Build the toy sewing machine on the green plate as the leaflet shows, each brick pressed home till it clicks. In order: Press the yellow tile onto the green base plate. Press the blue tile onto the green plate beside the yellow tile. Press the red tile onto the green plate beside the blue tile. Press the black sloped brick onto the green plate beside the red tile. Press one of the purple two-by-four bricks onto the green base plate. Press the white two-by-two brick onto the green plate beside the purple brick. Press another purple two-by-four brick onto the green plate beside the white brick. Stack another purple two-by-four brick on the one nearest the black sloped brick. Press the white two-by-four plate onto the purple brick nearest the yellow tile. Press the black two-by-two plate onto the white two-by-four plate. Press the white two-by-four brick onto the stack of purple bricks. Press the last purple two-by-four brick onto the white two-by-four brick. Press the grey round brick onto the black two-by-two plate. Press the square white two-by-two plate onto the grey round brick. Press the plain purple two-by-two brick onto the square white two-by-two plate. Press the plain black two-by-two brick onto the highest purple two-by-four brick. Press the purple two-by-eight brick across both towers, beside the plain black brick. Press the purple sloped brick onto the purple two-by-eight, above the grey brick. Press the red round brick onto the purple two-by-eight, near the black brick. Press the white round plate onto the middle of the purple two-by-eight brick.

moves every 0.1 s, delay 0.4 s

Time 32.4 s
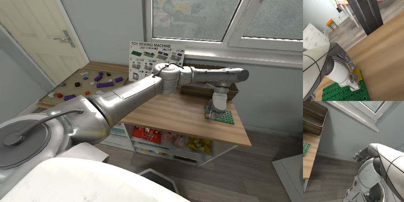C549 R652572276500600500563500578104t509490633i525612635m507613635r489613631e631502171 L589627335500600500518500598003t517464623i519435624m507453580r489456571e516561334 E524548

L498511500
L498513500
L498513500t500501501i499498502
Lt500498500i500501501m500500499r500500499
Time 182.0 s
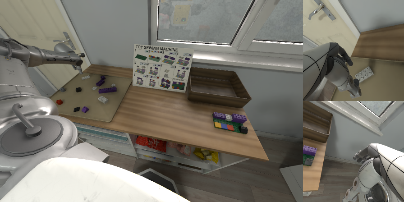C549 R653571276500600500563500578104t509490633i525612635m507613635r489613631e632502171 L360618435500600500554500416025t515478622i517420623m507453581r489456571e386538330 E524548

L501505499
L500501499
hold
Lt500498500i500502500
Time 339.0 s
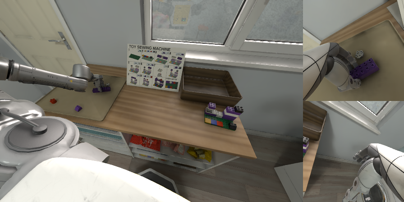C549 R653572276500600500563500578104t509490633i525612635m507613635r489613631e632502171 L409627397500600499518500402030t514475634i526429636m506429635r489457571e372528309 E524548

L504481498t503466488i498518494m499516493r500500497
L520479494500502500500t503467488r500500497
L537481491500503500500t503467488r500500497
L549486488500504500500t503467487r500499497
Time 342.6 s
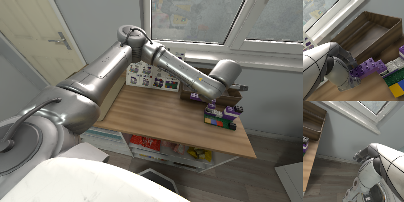C549 R652572276500600500563500578104t509490633i525612635m507613635r489613631e631501171 L578600346499600500470499405025t515472634i526430635m507430635r489454560e484536353 E524548

L522509494t502467488
L512510497t502467488i497518494
L504509499t502467488
L500504500t502467488
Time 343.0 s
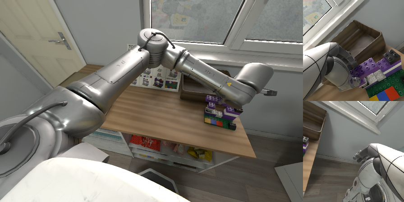C549 R652572276500600500563500578104t509490633i525612635m507613635r489613631e631501171 L597600341499600500468500405025t515472634i526430635m507430635r489454560e502537345 E524548

Lt502467488
L499499499t502467488
Lt502467488
Lt502467488
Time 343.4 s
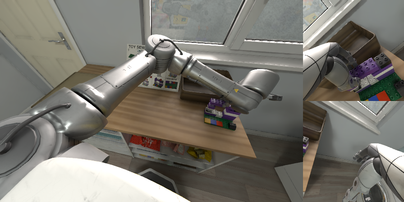C549 R652572276500600500563500578104t509490633i525612635m507613635r489613631e631501171 L602604340500600500468500405025t515472634i526430635m507430635r489454560e508540341 E524548

Lt502467488
Lt502467488
Lt502467488
L498499500t502467488
L497499500t502467488
Lt502467488
Lt502467488
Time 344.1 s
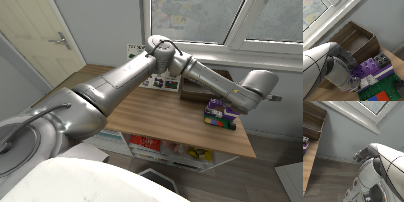C549 R652572276500600500563500578104t509490633i525612635m507613635r489613631e631501171 L603604340500600500468500405025t515472634i526430635m507430635r489454560e508541341 E524548

Lt502467488
Lt502467488
L500499499t502467488
L502501499500498500500t502467488
L502502499500497500500t502467488
L501503499t502467488m500515494
L499504500t502467488
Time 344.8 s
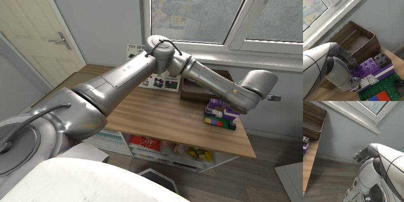C549 R652572276500600500563500578104t509490633i525612635m507613635r489613631e631501171 L602604340500600500468500405025t515472634i526430635m507430635r489454560e508541342 E524548

L498505500t501467488m499515494
L498506499t501467488
L499508499t501467488
L499510499t501467488
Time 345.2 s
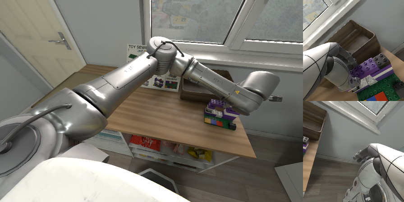C549 R652572276500600500563500578104t509490633i525612635m507613635r489613631e631501171 L603605340500600500471500404025t515472634i526430635m507430635r489454560e510542340 E524548

L499512499t501467488e503505498
L499514499t501467488
L499518499t504466487i497517494
L499519499t504467487
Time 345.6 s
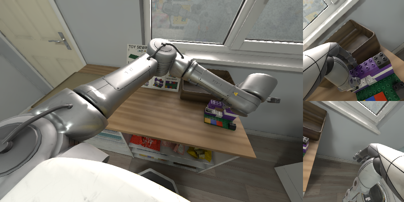C549 R652572276500600500563500578104t509490633i525612635m507613635r489613631e631501171 L603607340500600501471501404025t515471634i526430635m507429635r489454560e510543341 E524548

Lt504466487
Lt503466488
L498518499t503466488
Lt504466488
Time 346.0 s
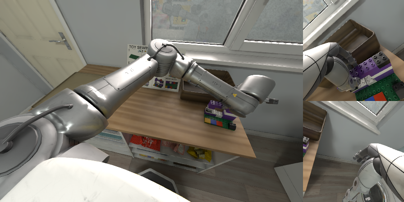C548 R652572276500600500563500578104t509490633i525612635m507613635r489613631e632502172 L604608341501600501471501404025t515471634i526431635m507430634r489454560e511543341 E524548

L498513499t504466488
L498503499t504466488
L498499499t501482496i499509498m500508498
L498499499t500500499i500501500m500501500
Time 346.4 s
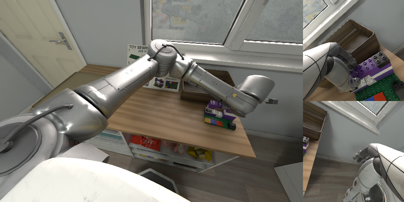C548 R653572277500600500563500578104t509490633i525612635m507613635r489613631e633502173 L604608341501600501471501404025t515472633i525431635m507430634r489454560e511544341 E524548

L498499498t500500499i500499500m500500499
L498499498t500500499m500500499
L498493499t500499500i500499500m500499500
L498484500t500500501i500499500m500499500
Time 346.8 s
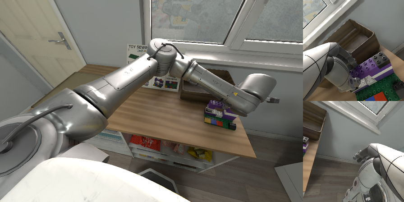C549 R652572276500600500563500578104t509490633i525612635m507613635r489613631e631502172 L603607340500600500471500404026t515473634i526431635m507430634r489454560e510543340 E524548

L490477501500499500500t499503500i500495500m500495500r500500501e494485503
L475477503500496500500t499504500i500493500m500493500r500502505e483485510
L460484506500493500500i500493500m500494501r500503507e473489516
L448495508499490500500t500501501r500503507e466493519
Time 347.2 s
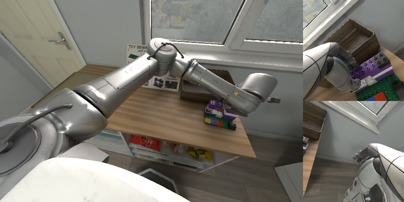C549 R652572276500600500563500578104t509490633i525612635m507613635r489613631e631501171 L603606340500600500471500404030t515475633i526429635m507428634r489454560e510542340 E524548

L443502509499489500500m500498501r500501506
L441504509500488501500r500500504
L441505509500488501500
L442505510500488501500r500500501e461502514
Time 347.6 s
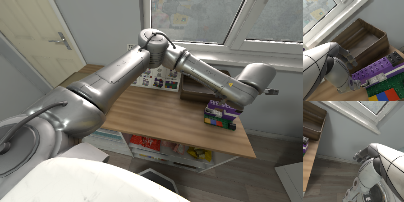C549 R652572276500600500563500578104t509490633i525612635m507613635r489613631e631501171 L592598341501600500477501403040t514478633i526422635m507422635r489456566e503537345 E524548

L442504512499488501500r500500501e460496511
L442503514499488501500e460483507
L442503516500488502500e458484506
L443501518500488501500e455491505
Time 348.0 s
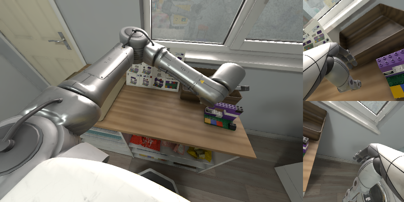C549 R652572276500600500563500578104t509490633i525612635m507613635r489613631e631501171 L568600345501600500494501400041t514478634i526421635m507420635r489457571e486537353 E524548

L444502520499488501500e453499504
L444502522499488501500e453498501
L445501523500488501500e454496498
L446500524500488501500
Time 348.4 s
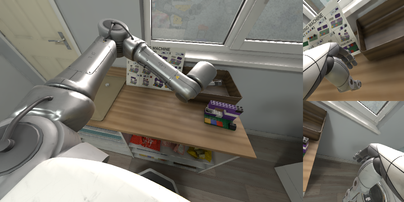C549 R652572276500600500563500578104t509490633i525612635m507613635r489613631e631501171 L545601352501600501511500401041t514478634i526421635m507420635r489457571e468532356 E524548

L446499523500488501500
L445499521500488501500
L444500517500488501500
L443500514500488500500e454497485
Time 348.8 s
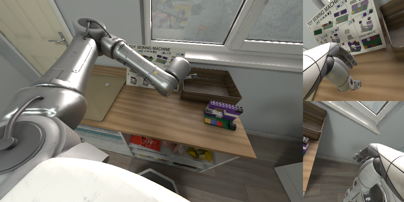C549 R652572276500600500563500578104t509490633i525612635m507613635r489613631e631501171 L522602361501600500528500404041t514478634i526421635m507420635r489457571e447531357 E524548

L442501510500488500500e455496482
L442501507500488501500e457496480
L442502504500488501500e456496477
L442502502500488500500
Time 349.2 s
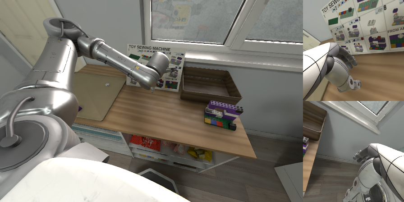C549 R653572276500600500563500578104t509490633i525612635m507613635r489613631e631501171 L499602369500600499544499410041t514478634i526421635m507420635r489457571e427530353 E524548

L441503500500488500500
L441503499500488501500
L442503497500489501500
L442503495500489501500
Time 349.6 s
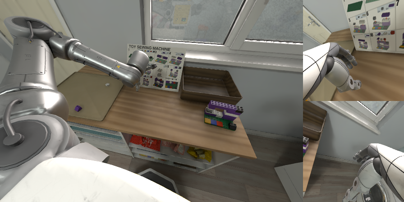C549 R653572276500600500563500578104t509490633i525612635m507613635r489613631e632501171 L475603372501600499559499419041t514478634i526421635m507420635r489457571e407528344 E524548

L443503494500488500500
L443503493500488500500
L442503493500488501500
L442503492500488501500
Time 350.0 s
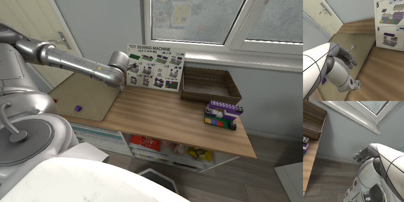C549 R653572276500600500563500578104t509490633i525612635m507613635r489613631e632501171 L451604372501600499572499430041t514478634i526421635m507420635r489457571e390527331 E524548

L443503492500489500500
L443503493500491500500
L446503493500493500500
L452503493
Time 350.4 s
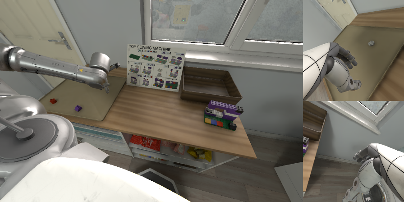C549 R653572276500600500563500578104t509490633i525612635m507613635r489613631e632502171 L427606369501600499583499444041t514478634i526421635m507420635r489457571e377525314 E524548

L460504494
L467506495
L477506497
L486507498
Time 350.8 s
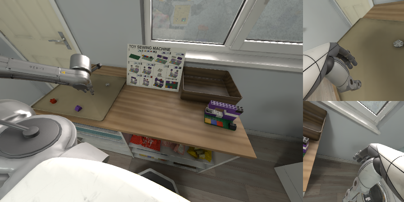C549 R653571276500600500563500578104t509490633i525612635m507613635r489613631e632502172 L404608367501600499589498454041t514478634i526421635m507420635r489457571e369521298 E524548

L493505498
hold
hold
L500499499
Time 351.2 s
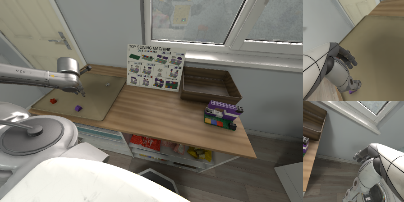C549 R653572276500600500563500578104t509490633i525612635m507613635r489613631e632502172 L391610365501600499589498454041t514478634i526421635m507420635r489457571e367518290 E524548

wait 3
L501500500
hold
L501499499
hold
hold
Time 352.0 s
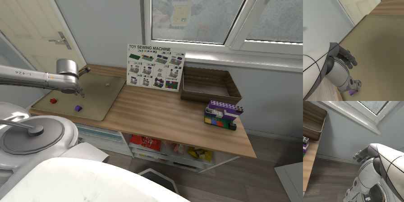C549 R653572276500600500563500578104t509490633i525612635m507613635r489613631e632502172 L390611365501600499589499454041t514478634i526421635m507420635r489457571e367518289 E524548

B499500500
B490498500
B476495500
B462492499
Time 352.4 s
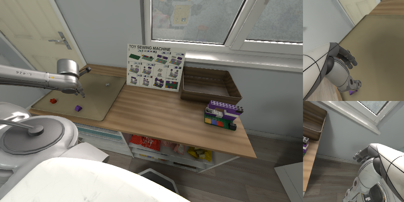C549 R653572276500600500563500578104t509490633i525612635m507613635r489613631e632502172 L391611365501600499589499454041t514478634i526421635m507420635r489457571e367518290 E524548

B458490499
B463492500
B479495500
hold
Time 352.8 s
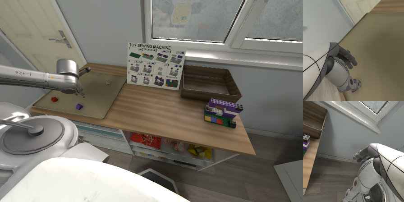C549 R652572275500600499563501578104t509490633i525612635m507613635r489613631e632501171 L390612364501600498589498454041t514478634i526421635m507420635r489457571e367518289 E524548

hold
hold
hold
hold
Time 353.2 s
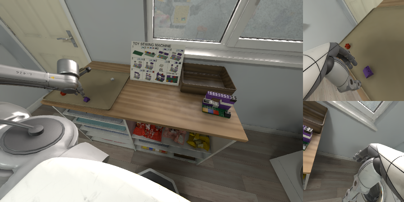C548 R653571277500600501563499578104t509490633i525612635m507613635r489613631e633502175 L391611366501600500589499454041t514478634i526421635m507420635r489457571e368518293 E524548

hold
hold
hold
hold
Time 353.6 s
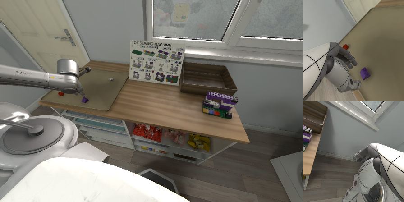C549 R653572276500600500563500578104t509490633i525612635m507613635r489613631e632502171 L391611365501600499589499454041t514478634i526421635m507420635r489457571e367518289 E524548

hold
L498504502
L497511506
L495520510501500501500
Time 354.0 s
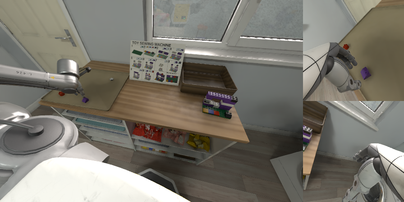C549 R653572276500600500563500578104t509490633i525612635m507613635r489613631e632502171 L391612365501600499589499454041t514478634i526421635m507420635r489457571e367518289 E524548

L495526511
L495526507
L498523503t500498500i500501500m500502500
L499517499t501495500i500504500m500505500
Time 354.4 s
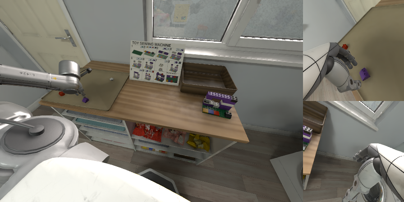C549 R653572276500600500563500578104t509490633i525612635m507613635r489613631e632502172 L390615367501600499589499454041t514478634i526421635m507420635r489457571e367519292 E524548

L499511499t501495500m500505500
L500505499t501495500i500504500m500505500
Lt501496500i500504500m500505500
Lt501496500i500504500m500505500
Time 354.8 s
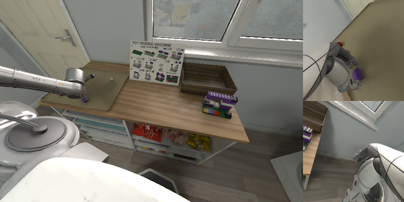C549 R653572276500600500563500578104t509490633i525612635m507613635r489613631e632502171 L389625370500600500589500454039t514477634i526421635m507421635r489457571e369522298 E524548

L500499499t500501500i500504501m500500499
Lt501493498i499502499m500503498
L500500499t502479494i499507498m499509496r500500497
Lt504466488i498513495m499515494
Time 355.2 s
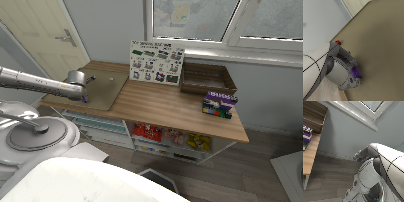C549 R653572276500600500563500578104t509490633i525612635m507613635r489613631e632502171 L388628370500600500589500454029t515472634i526426635m507427636r489457571e369524300 E524548

Lt504466487i498516495m499517494r500500497
L500498499t503467487r500500497
L500490499t503467487r500500497
L503482500500501500500t503467487i498516495m500517493r500500497
